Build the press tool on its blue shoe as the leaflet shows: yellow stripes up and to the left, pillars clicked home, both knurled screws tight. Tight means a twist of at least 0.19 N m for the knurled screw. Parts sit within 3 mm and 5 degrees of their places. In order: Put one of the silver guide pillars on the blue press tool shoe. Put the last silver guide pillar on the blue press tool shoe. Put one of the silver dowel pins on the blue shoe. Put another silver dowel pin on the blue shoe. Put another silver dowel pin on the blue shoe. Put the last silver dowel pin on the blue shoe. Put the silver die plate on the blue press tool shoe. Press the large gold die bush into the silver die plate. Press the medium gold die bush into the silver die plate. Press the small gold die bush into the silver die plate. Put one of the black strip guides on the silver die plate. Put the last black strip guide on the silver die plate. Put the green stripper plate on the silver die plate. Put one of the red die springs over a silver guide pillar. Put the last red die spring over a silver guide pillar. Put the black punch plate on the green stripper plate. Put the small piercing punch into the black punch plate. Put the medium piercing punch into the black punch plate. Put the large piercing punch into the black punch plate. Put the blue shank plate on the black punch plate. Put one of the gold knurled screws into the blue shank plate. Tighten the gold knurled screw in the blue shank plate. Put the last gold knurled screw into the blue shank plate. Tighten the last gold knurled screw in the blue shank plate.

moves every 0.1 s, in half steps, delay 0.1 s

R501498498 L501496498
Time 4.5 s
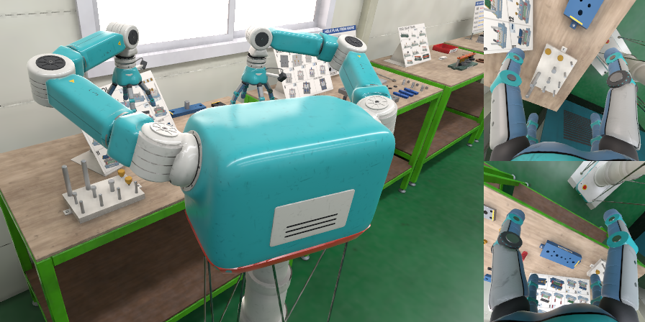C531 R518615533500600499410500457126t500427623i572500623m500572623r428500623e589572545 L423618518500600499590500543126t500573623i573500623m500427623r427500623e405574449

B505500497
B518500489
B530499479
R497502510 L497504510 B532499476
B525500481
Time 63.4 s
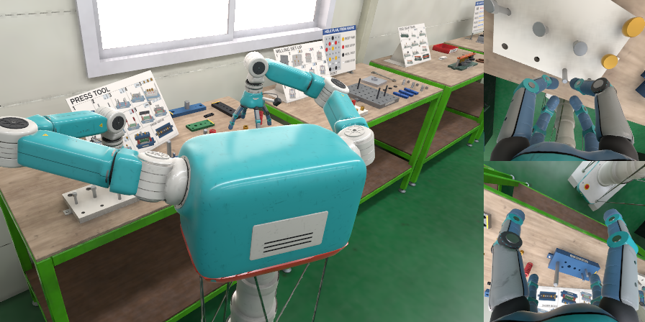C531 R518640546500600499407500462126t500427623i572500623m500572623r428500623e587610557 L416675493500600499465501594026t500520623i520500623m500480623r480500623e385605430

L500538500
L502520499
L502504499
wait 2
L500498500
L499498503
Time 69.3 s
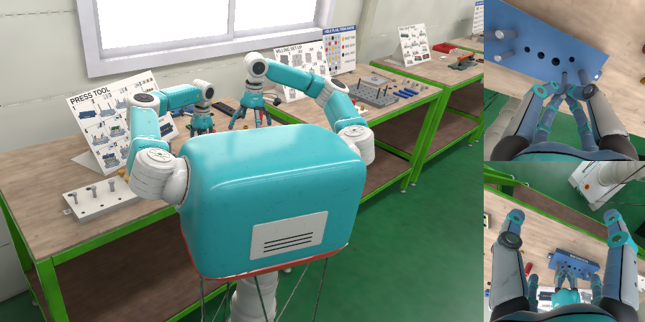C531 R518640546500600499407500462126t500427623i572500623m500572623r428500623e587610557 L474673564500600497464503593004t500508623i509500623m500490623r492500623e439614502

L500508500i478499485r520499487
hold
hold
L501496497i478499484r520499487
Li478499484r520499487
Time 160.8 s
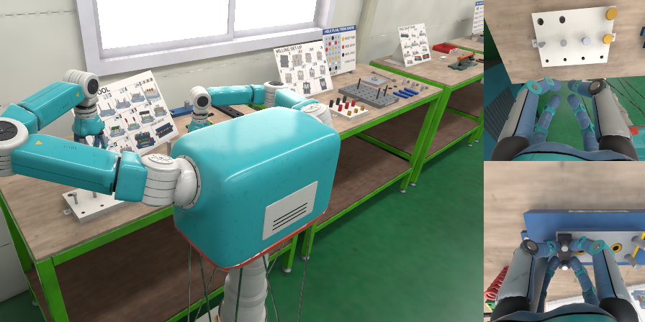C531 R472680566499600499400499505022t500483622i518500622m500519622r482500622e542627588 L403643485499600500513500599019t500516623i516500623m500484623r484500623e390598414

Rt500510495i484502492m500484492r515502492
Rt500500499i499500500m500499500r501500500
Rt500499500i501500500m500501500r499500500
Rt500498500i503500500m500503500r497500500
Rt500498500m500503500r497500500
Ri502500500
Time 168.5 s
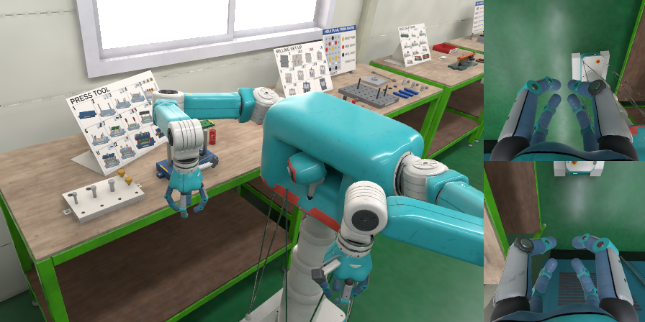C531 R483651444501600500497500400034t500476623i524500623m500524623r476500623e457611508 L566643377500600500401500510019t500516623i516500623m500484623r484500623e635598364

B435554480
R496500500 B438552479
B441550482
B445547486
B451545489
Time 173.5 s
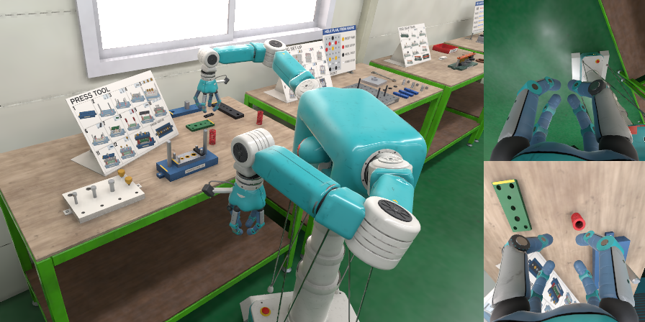C531 R474657619500600499482499402046t500470623i530500623m500530623r470500623e542602646 L517643417500600500420500560019t500516623i516500623m500484623r484500623e572598370

R497504608500488500500 L501498502
R497504608500488500500
R497504608500488500500
R496504606502488499500
R494504607503488501500
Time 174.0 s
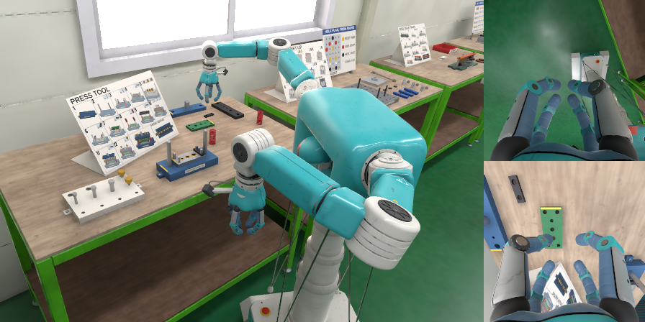C531 R472659648500600499493499400046t500470623i530500623m500530623r470500623e545602647 L517643417500600500420500560019t500516623i516500623m500484623r484500623e571598371

R494506607501488502500
R497514599500490500500
R498526588500490500500
R496536566503492501500
R498542546503496501500e476526492
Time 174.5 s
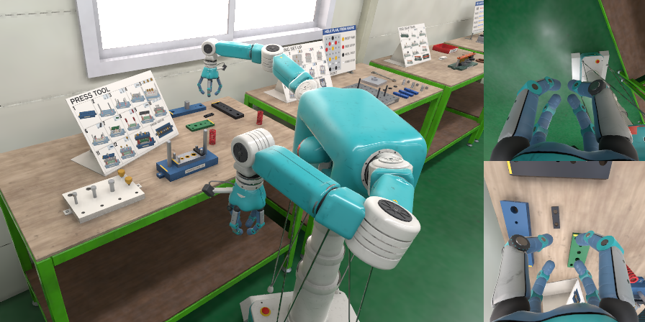C531 R471665673500600499502499400046t500470623i530500623m500530623r470500623e538610645 L517643417500600500420500560019t500516623i516500623m500484623r484500623e571598371

R499546525500498500500e480520492
R500550513500498500500
R501552506
R501554502
R501548502
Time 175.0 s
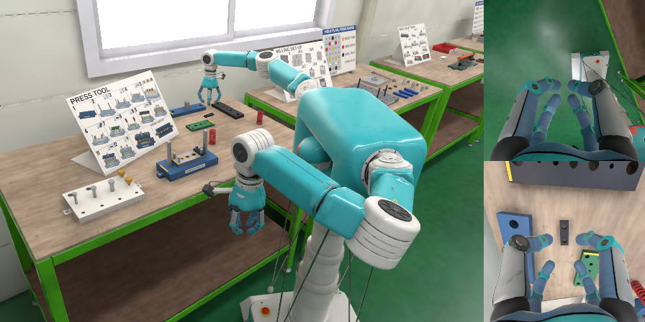C531 R470680677500600499504499400046t500470623i530500623m500530623r470500623e535616644 L517643417500600500420500560019t500516623i516500623m500484623r484500623e571598371

R500544500
R500528500
hold
hold
R501514497501498502500
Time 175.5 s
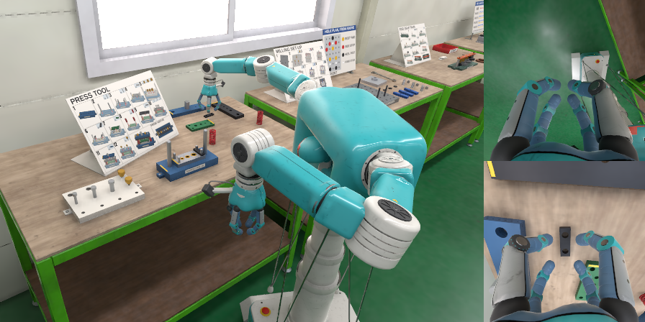C531 R470686677500600499504499400046t500470623i530500623m500530623r470500623e534620643 L517643417500600500420500560019t500516623i516500623m500484623r484500623e571598371

R500532496
R501538497500498500500
R500530500
R500516500
R502504499
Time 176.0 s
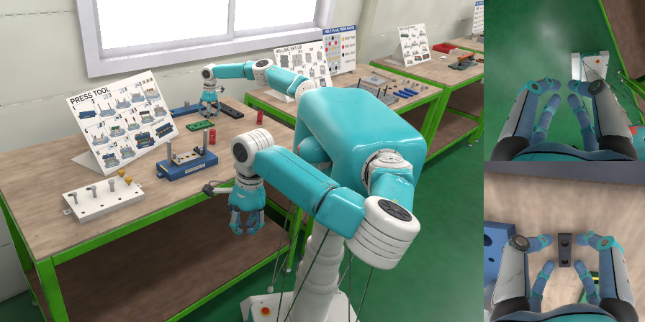C531 R470694677499600500505500400046t500470623i530500623m500530623r470500623e533624643 L517643417500600500420500560019t500516623i516500623m500484623r484500623e571598371

hold
hold
Rt500503501i497500501m500497501r503500501
Rt500504501i496500501m500496501r504500501
Rt500505500r504500500
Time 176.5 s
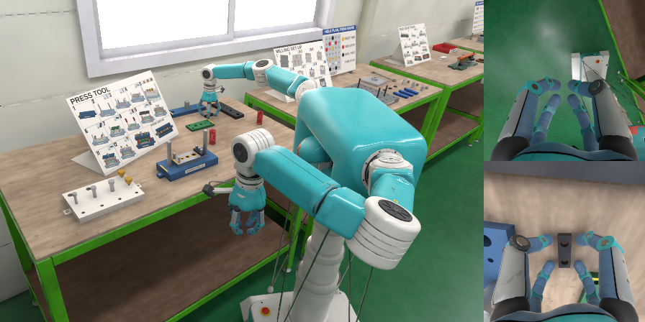C531 R470694677499600500505500400043t500472624i529500623m500528623r471500623e533624643 L517643417500600500420500560019t500516623i516500623m500484623r484500623e571598371

Rt500506500i495500500m500495500r506500500
Rt500506500i494500500m500494500r506500500
Rt500505500i494500500r505500500
Rt500506500i494500500m500495500r505500500
Rt500506500i494500500m500495500r506500500
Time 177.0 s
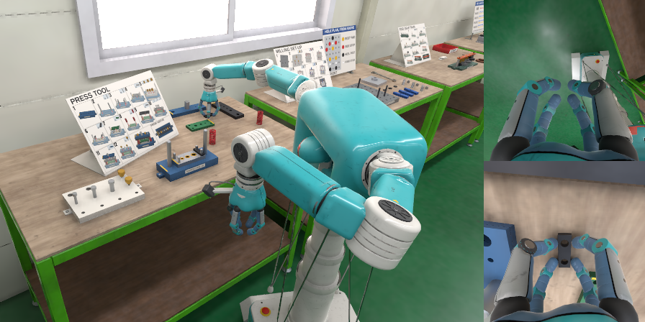C531 R470694676499600500505500400029t500480624i522500623m500522623r478500623e533624643 L517643417500600500420500560019t500516623i516500623m500484623r484500623e571598371

Rt500502500i497500500m500495500
Rt500503499i497500499m500498499r502500499
Rt500511494i485500493m500486493r513500493
Rt500519489i474500485m500475485r524500485
R500500500t500523486i468500480m500469480r530500480
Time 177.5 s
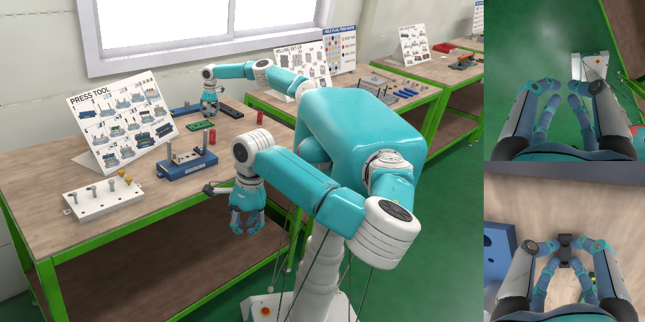C531 R470694677499600500505500400023t500483623i519500623m500519622r482500622e533624643 L517643417500600500420500560019t500516623i516500623m500484623r484500623e571598371

R499482498i470500481
R499460498r528500482
R501434497500502500500
R501418488500504500500
R497426457500516500500
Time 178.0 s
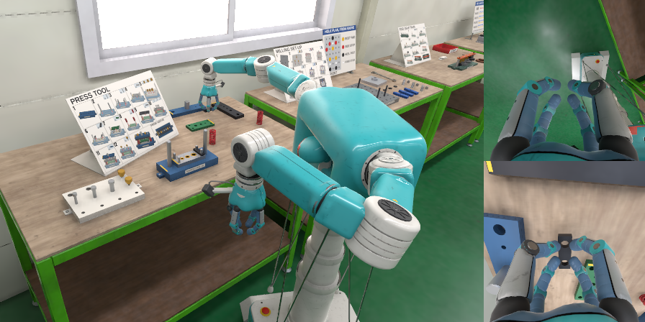C531 R470684676499600500504500400022t500483622i519500622m500519622r482500622e534620644 L517643417500600500420500560019t500516623i516500623m500484623r484500623e571598371

R491444427500528500500
R488458406500536500500
R486468398500538500500
R485474396498540501500e501480497
R486474398498540501500e490484494
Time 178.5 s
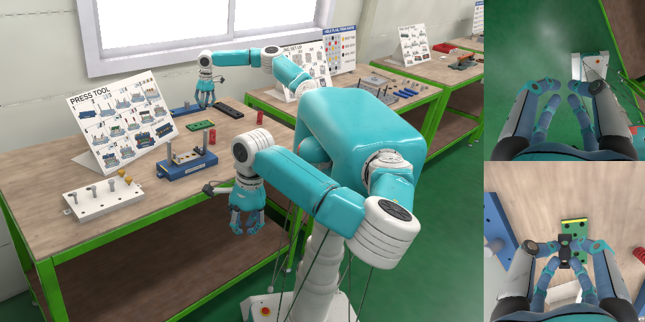C531 R466671651499600500472500404022t500483622i519500622m500519622r482500622e539609646 L517643417500600500420500560019t500516623i516500623m500484623r484500623e571598371

R486474398498540501500
R485474396500540500500
R486474398500540500500
R486474398498540501500
R485474396498540501500
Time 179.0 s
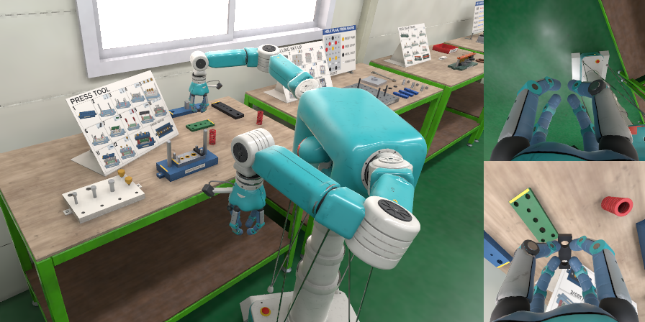C531 R463665622499600500439499421022t500483622i519500622m500519622r482500622e533609642 L517643417500600500420500560019t500516623i516500623m500484623r484500623e571598371

R486474398498540501500
R485474396498540501500
R485472396500540500500
R485472396500540500500e448502456
R486474398498540501500e448496452
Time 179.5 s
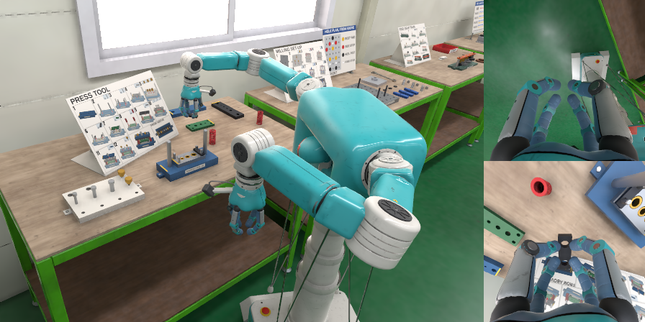C531 R458658594500600500414500448022t500483622i519500622m500519622r482500622e520611633 L517643417500600500420500560019t500516623i516500623m500484623r484500623e572598371

R486474398498540501500
R486474398498540501500
R485474396498540501500
R486474398500540500500
R487484404500538500500
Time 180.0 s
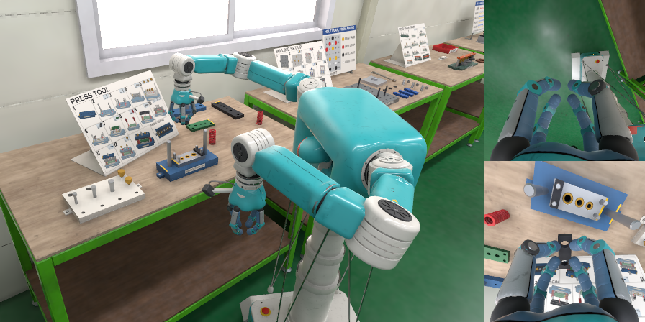C531 R455652565500600500401500483022t500483622i519500622m500519622r482500622e506611616 L517643417500600500420500560019t500516623i516500623m500484623r484500623e572598371

R489498417498532501500
R493514439498524501500
R496526460498516501500
R498534477500510500500
R500538487
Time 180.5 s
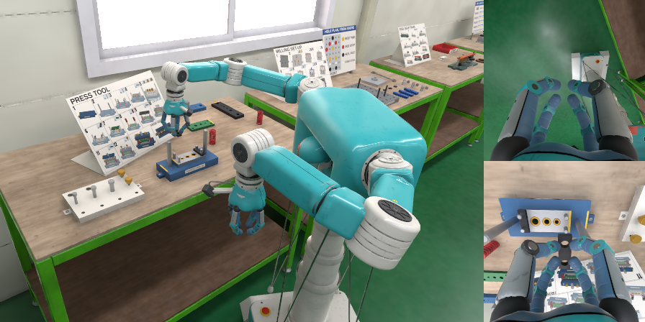C531 R452657550500600499400500504022t500483622i519500622m500519622r482500622e500614605 L517643417500600500420500560019t500516623i516500623m500484623r484500623e572598371

R501540493500502500500
R501542497
R501542502e503514505
R503542501
R503538501
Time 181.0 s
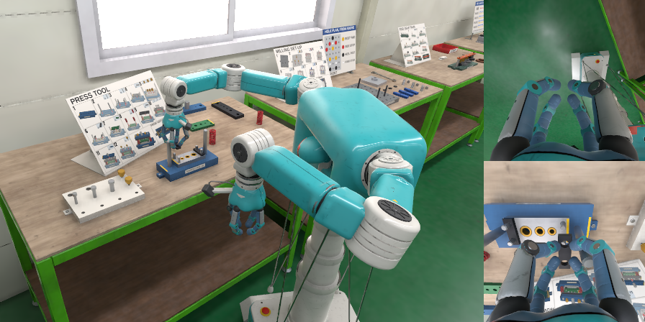C531 R452668549500600500400500505022t500483622i519500622m500519622r482500622e500618604 L517643417500600500420500560019t500516623i516500623m500484623r484500623e572598371

R502532499i470500480m501471481r528500483
R503518501
Rm501471482
Rm501471482
Rm501471481
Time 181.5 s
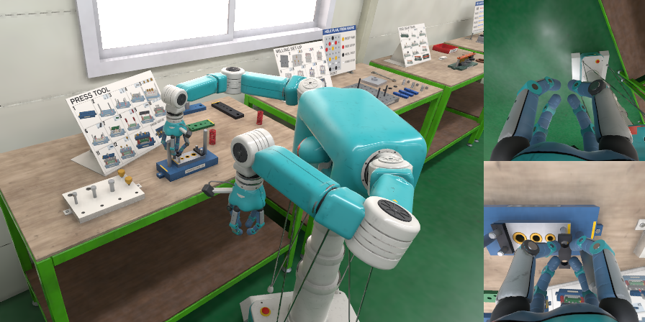C531 R452674549500600499400500505022t500483622i519500622m500519622r482500622e500621605 L517643417500600500420500560019t500516623i516500623m500484623r484500623e572598371

Rm501471481
R504498498m501471481
R509502496501498502500m501471481
R510504497m501471481
R506506499m501471481
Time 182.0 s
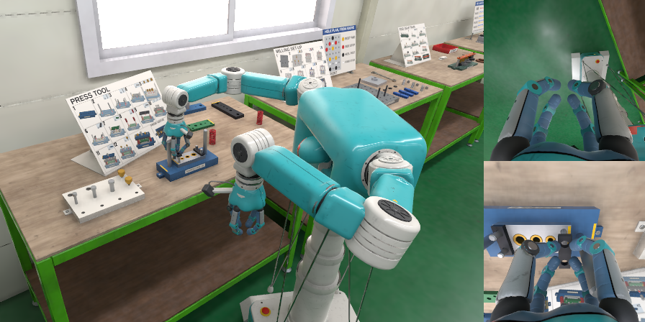C531 R453675549499600500400499504022t500483622i519500622m500519622r482500622e501622605 L517643417500600500420500560019t500516623i516500623m500484623r484500623e572598371

R503508501m502471481
R503508501m502471481
Rm502471481
Rm502471481
R502498499m502471481
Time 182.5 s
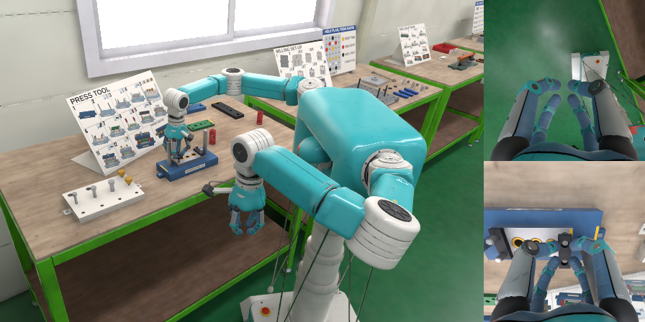C531 R454677549499600500400499504022t500483622i519500622m500519622r482500622e501623605 L517643417500600500420500560019t500516623i516500623m500484623r484500623e572598371

Rm502471481
Rm502471481
Rm502471481
R501500502m502471481
R501506502m502471481
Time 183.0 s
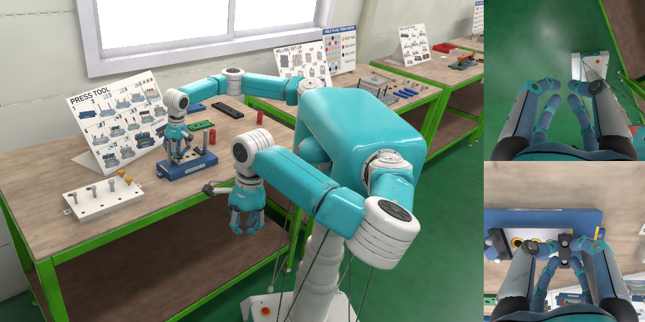C531 R454677549499600500400499504022t500483622i519500622m500519622r482500622e501623605 L517643417500600500420500560019t500516623i516500623m500484623r484500623e572598371

R502512499m502471481
R502512499m502471481
R503508501m502471481
R503502501m502471481
Rm502471481
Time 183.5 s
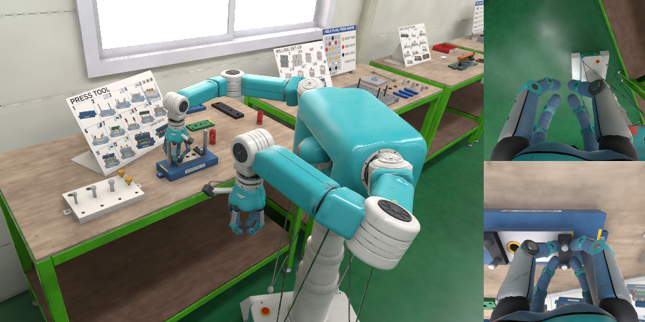C531 R454680549499600500400499504022t500483622i519500622m500519622r482500622e501624605 L517643417500600500420500560019t500516623i516500623m500484623r484500623e572598371

Rm502471481
Rt500520488m502471481
Rt500511495i483500492m501484492r515500493
Rt500501500i499500500m500499500r501500500
Rt500499500i501500500m500501500r499500500
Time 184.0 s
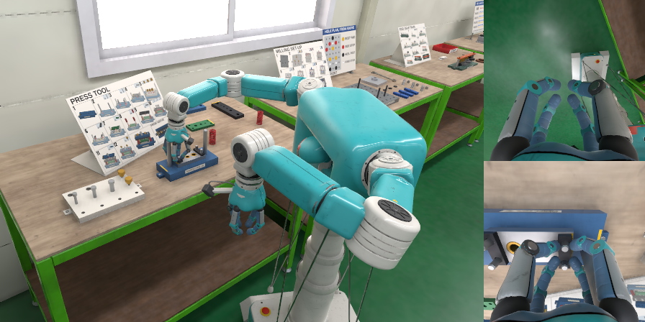C531 R454680549499600500400499504023t500482623i520500623m500519623r482500623e501625605 L517643417500600500420500560019t500516623i516500623m500484623r484500623e571598371

Rt500498500i503500500m500503500r497500500
Rt500497499i503500499m500503499r497500499
Rt500491500i508500500m500508500r492500500
Rt500481500i518500500m500518500r482500500
Rt500475500i524500500m500524500r476500500
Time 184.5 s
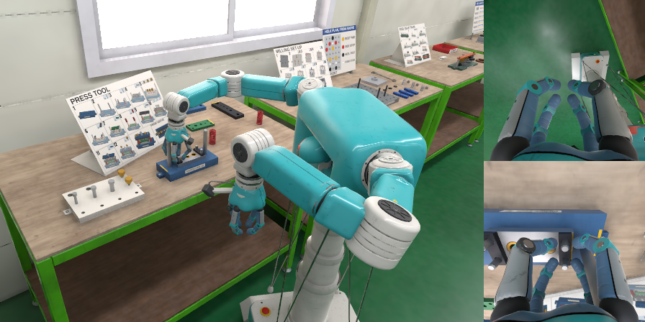C531 R454680549499600500400499504042t500472623i528500623m500528623r473500623e501625605 L517643417500600500420500560019t500516623i516500623m500484623r484500623e571598371

Rt500474500i527500500m500527500r473500500
Rt500479500i522500500m500522500r477500500
Rt500487500
Rr492500500
hold
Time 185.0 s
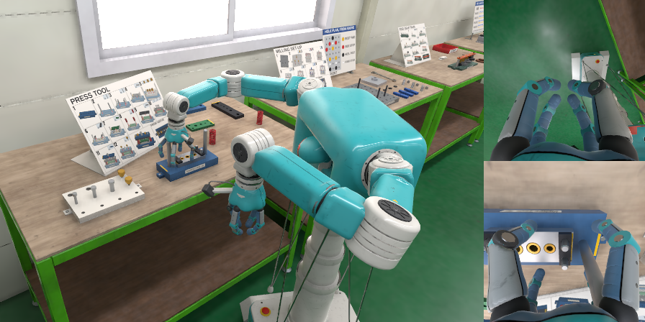C531 R454680549499600500400499504100t500443623i557500623m500556623r444500623e501625605 L517643417500600500420500560019t500516623i516500623m500484623r484500623e571598371

hold
hold
hold
R502486499
R502466499
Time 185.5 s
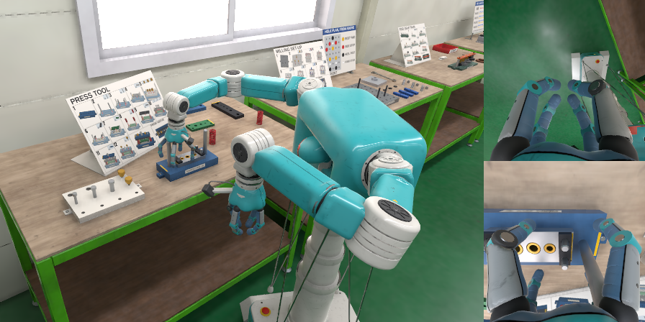C531 R454680549499600500400499504101t500443623i558500623m500557623r443500623e501625605 L517643417500600500420500560019t500516623i516500623m500484623r484500623e571598371

R501442502
R501418502
R504412518
R507422548
R510448575
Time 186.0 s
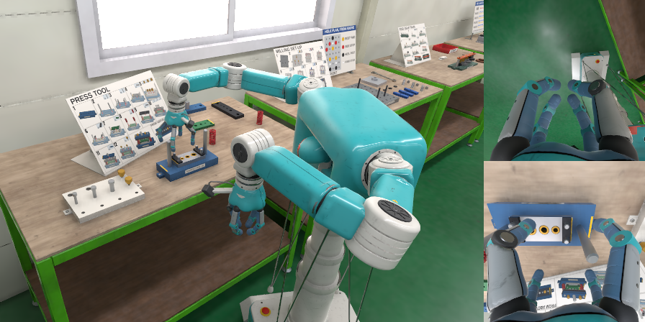C531 R454662551499600500400499504101t500443623i558500623m500557623r443500623e501617606 L517643417500600500420500560019t500516623i516500623m500484623r484500623e571598371

R513482596500502500500e537484569
R513506605e546488571
R514514607500502500500
R514514607499502498500
R514512607
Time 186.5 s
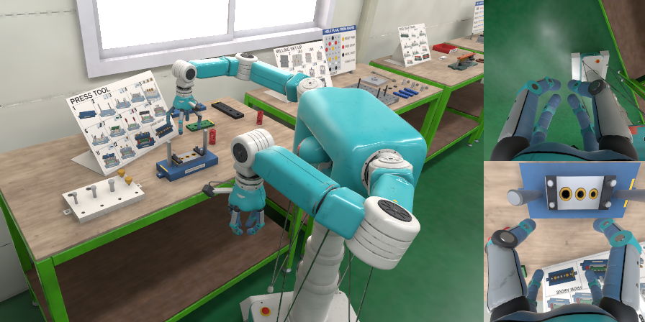C531 R457660578499600499400499506101t500443623i558500623m500557623r443500623e512613624 L517643417500600500420500560019t500516623i516500623m500484623r484500623e571598371

R514514607500502500500
R514514607
R513512605502502499500
R514512607
R512514608500502500500
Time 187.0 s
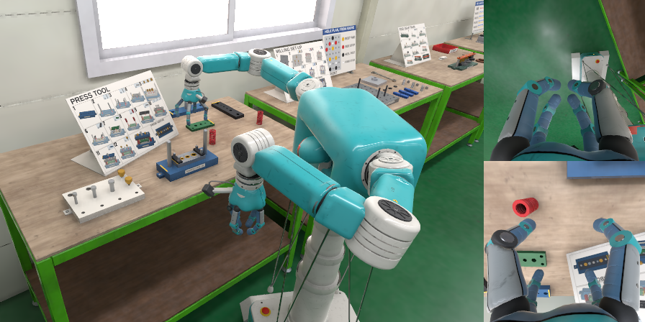C531 R460665610500600500400500507101t500443623i558500623m500557623r443500623e528611639 L517643417500600500420500560019t500516623i516500623m500484623r484500623e571598371

R514514607500504500500
R514514607
R513514605500502500500
R509520593
R509530573
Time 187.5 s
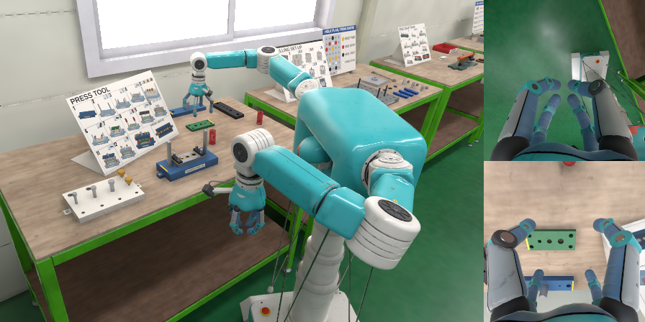C531 R462671638500600499400500510101t500443623i558500623m500557623r443500623e535610644 L517643417500600500420500560019t500516623i516500623m500484623r484500623e571598371

R507540552
R504546531
R502548514e490514498
R503544505
R502530499500502500500
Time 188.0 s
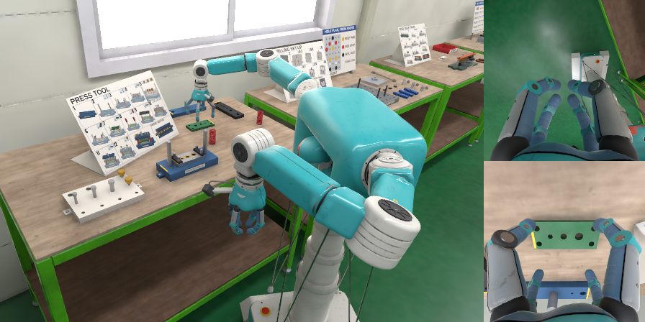C531 R463683647500600499400500510101t500443623i558500623m500557623r443500623e535614644 L517643417500600500420500560019t500516623i516500623m500484623r484500623e572598371

R502512499
R500500500500500500500
hold
hold
R502516499
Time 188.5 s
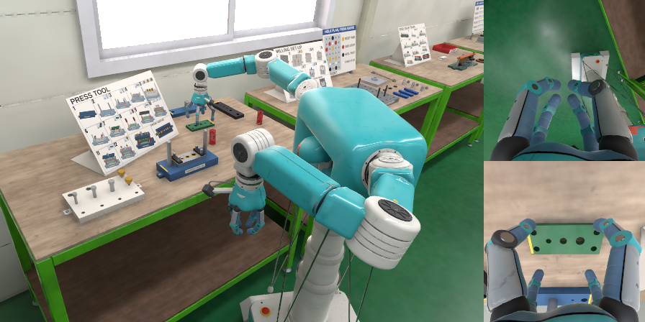C531 R463685646500600499401500510101t500443623i558500623m500557623r443500623e535615644 L517643417500600500420500560019t500516623i516500623m500484623r484500623e571598371

R501534497500498500500
R501540497
R502532499
R502518499
hold
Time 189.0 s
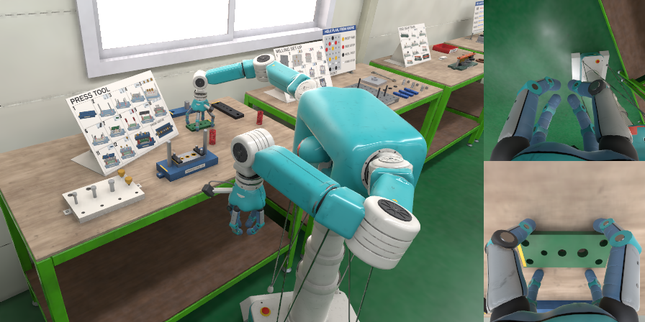C531 R463694646500600499400500509101t500443623i558500623m500557623r443500623e533619643 L517643417500600500420500560019t500516623i516500623m500484623r484500623e571598371

hold
hold
Rt500507500i495500500m500495500r505500500
hold
Rm500495500
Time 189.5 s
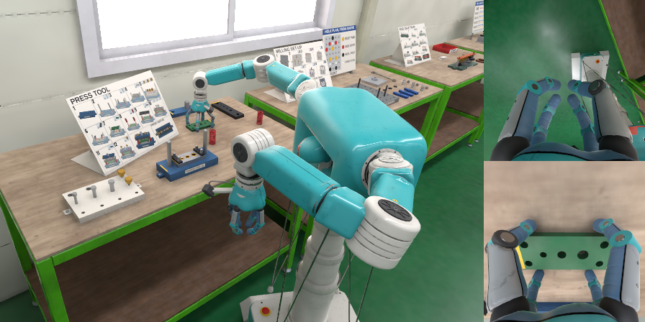C531 R463694646500600499400500509096t500446623i556500623m500555623r445500623e533619643 L517643417500600500420500560019t500516623i516500623m500484623r484500623e571598371

Rt500501500i495500500m500495500r505500500
Ri495500500m500495500r505500500
Rt500501500i495500500m500495500r505500500
Rt500502500i495500500m500495500r505500500
Rt500503500i495500500m500495500r505500500
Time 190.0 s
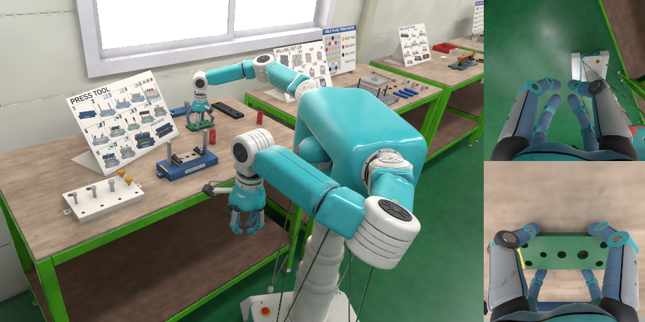C531 R463694646500600499400500509086t500449623i550500623m500548623r451500623e533619643 L517643417500600500420500560019t500516623i516500623m500484623r484500623e571598371

Rt500503500i501500500m500495500r505500500
Rt500503500i501500500m500499500r505500500
Rt500505499i489500499m500490499r509500499
Rt500518497i469500494m500472494r527500494
Rt500530493i455500485m500458485r541500485
